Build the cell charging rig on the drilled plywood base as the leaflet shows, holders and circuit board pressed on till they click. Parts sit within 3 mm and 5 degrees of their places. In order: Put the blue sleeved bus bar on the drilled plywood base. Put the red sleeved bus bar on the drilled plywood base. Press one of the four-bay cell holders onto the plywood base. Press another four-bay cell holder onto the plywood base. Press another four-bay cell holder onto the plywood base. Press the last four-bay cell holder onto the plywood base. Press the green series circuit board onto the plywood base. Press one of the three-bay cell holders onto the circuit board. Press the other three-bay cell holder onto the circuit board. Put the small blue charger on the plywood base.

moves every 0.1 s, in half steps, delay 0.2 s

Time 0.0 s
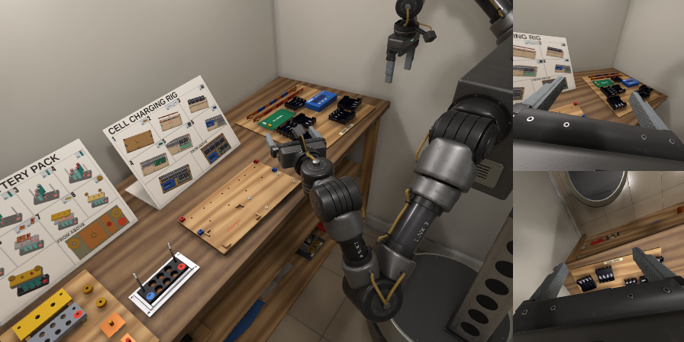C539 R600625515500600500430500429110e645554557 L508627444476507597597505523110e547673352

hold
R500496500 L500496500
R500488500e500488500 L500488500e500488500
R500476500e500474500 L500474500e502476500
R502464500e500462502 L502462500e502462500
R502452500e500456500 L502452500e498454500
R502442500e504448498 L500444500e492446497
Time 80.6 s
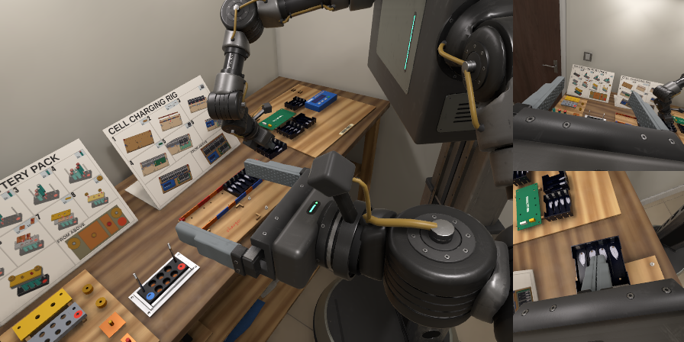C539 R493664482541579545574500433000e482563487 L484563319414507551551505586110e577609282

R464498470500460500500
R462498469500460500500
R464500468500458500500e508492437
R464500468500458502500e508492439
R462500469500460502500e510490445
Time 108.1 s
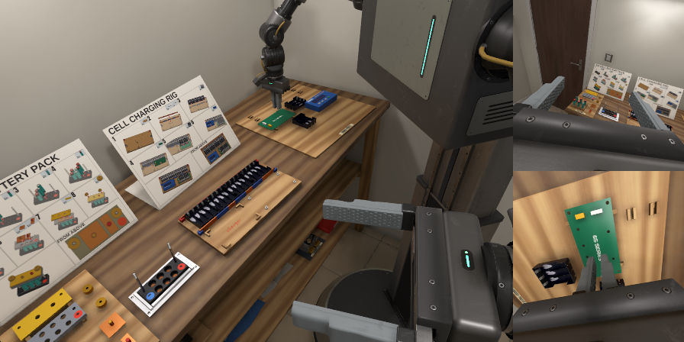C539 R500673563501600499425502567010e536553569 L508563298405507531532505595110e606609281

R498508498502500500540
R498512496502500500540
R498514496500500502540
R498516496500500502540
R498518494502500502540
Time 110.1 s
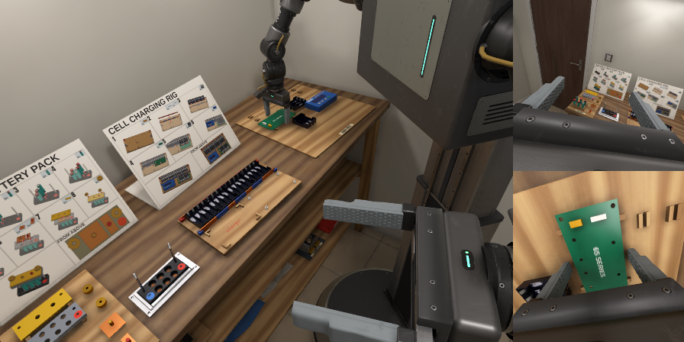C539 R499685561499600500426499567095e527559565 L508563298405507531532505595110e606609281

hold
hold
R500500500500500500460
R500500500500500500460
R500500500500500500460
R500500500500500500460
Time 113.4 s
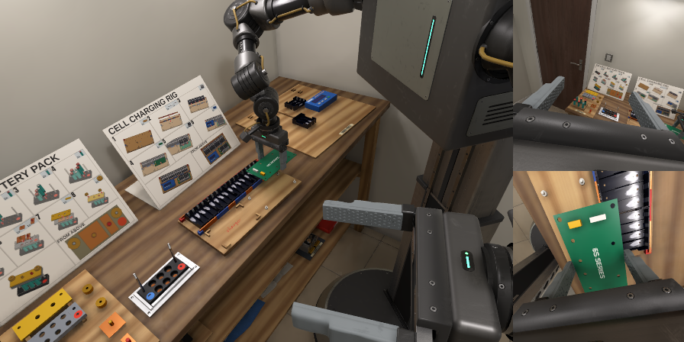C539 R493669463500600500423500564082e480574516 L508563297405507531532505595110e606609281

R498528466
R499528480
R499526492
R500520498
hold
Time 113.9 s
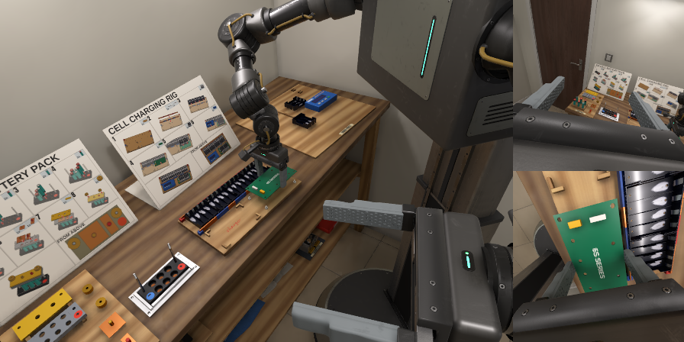C539 R493676451500600500423500564082e477580503 L508563298405507531532505595110e606609281

R500502500
hold
hold
R500502500
R500506498502502500500
R500512498
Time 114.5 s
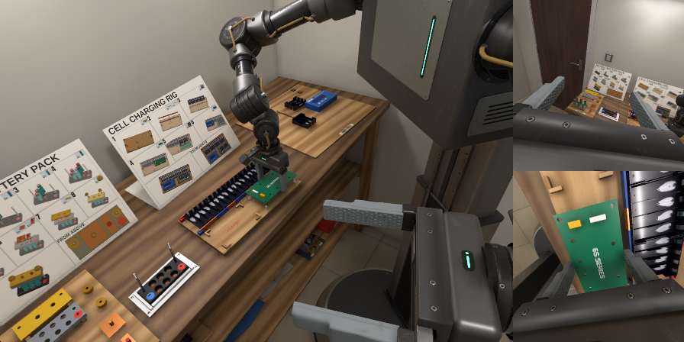C539 R493678450500600500423500564082e477581503 L508563298405507531532505595110e606609281

R500514500e500504494
R500516502e502504498
R500516500
hold
hold
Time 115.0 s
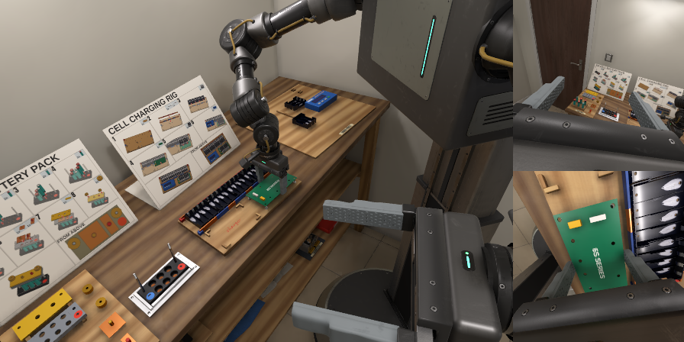C539 R493681450500600501423500564082e478583502 L508563298405507531532505595110e606609281

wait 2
R498502500498498500500
R498504502
R500506502
R500506502
R500508500
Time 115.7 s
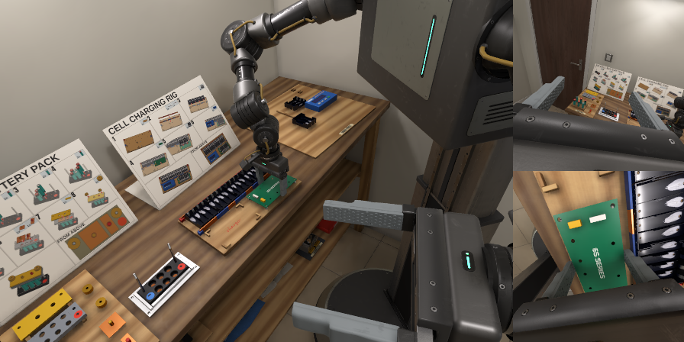C539 R493683450500600500423500564082e478584502 L508563298405507531532505595110e606609282

R500510500
R500510500
R500512500
R500516500
R500518500
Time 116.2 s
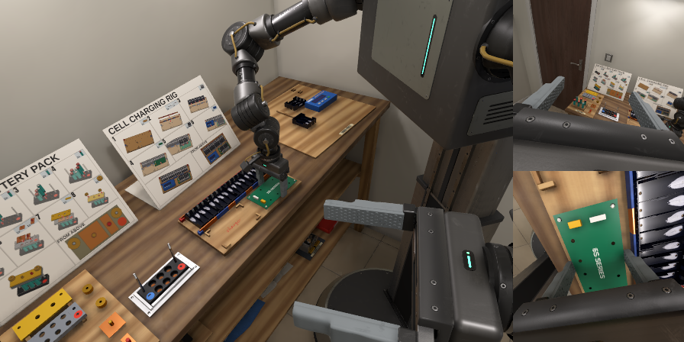C539 R493684450500600500423500564082e479585502 L508563298405507531532505595110e606609282

R498500500500500500500
hold
hold
hold
hold
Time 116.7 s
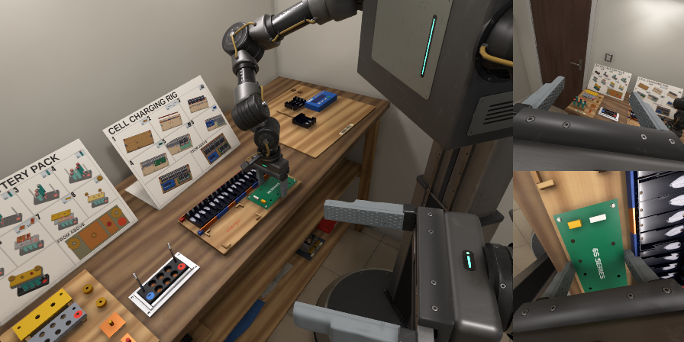C539 R493685450500600500423500564082e479585503 L508563298405507531532505595110e606609282

hold
R498498500500500500510
R498498498500500500506
hold
hold
R502498502
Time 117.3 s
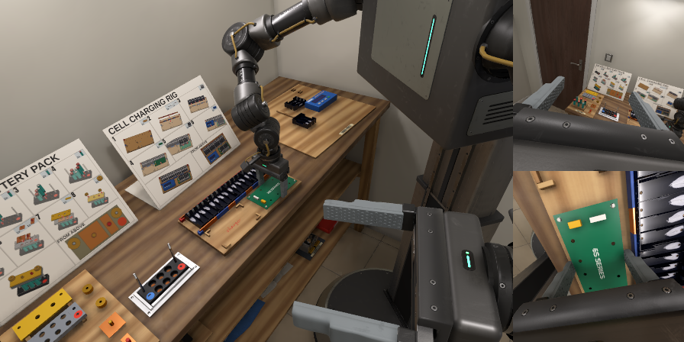C539 R493685450500600500423500564084e479585502 L508563298405507531532505595110e606609282

R502484502
R500466504
R503452514
R506448532500502500500
R512454561
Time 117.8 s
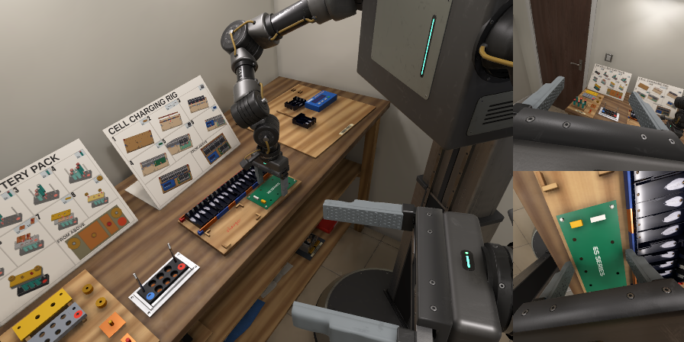C539 R493681451500600500423500564088e478583503 L508563298405507531532505595110e606609282

R518462589500502500500
R523474609
R524480617500502500500
R524486617
R524490615500502498500e578464613
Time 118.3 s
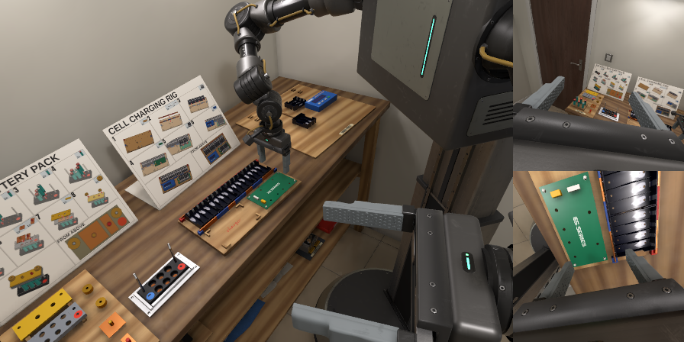C539 R496671467500600500424500565088e482575521 L508563297405507531532505595110e606609282

R524492615500502498500e585458606
R524492613500502500500
R524492615500502500500
R524494617500504500500
R524496617
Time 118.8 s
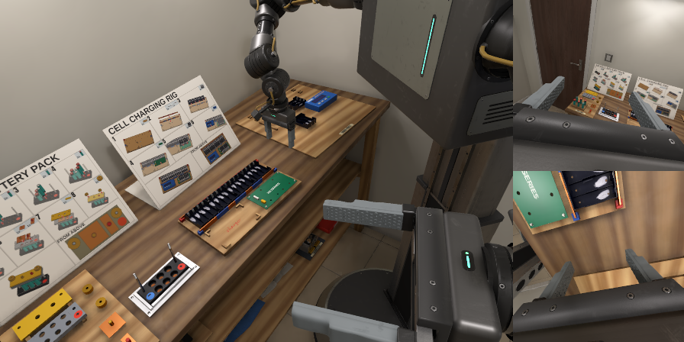C539 R502668499500600500425500566088e508564554 L508563298405507531532505595110e606609282

R524496615
R522496613500502500500
R522498617
R522498617
R524498617500502500500
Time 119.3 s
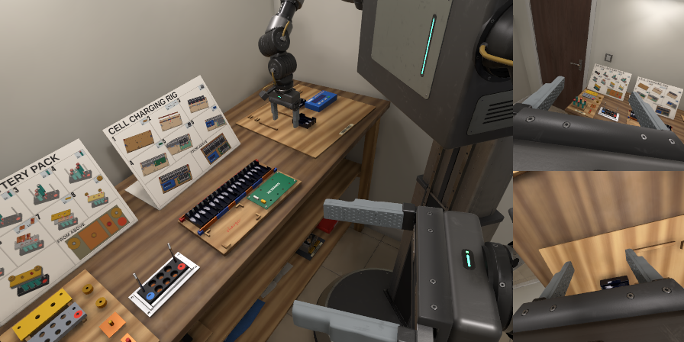C539 R507667525500600500426500567088e529555566 L508563298405507531532505595110e606609282

R524498617
R524500617502504500500e555476512
R524502615e547484507 Le500500498
R522502611
R519502603500502502500
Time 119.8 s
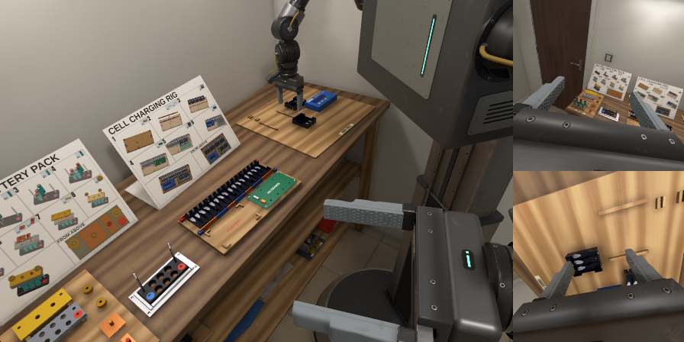C539 R513666555501600500427501569088e546547571 L508563298405507531532505595110e606609282

R518506591
R517508575
R512508559
R509508547
R509510538
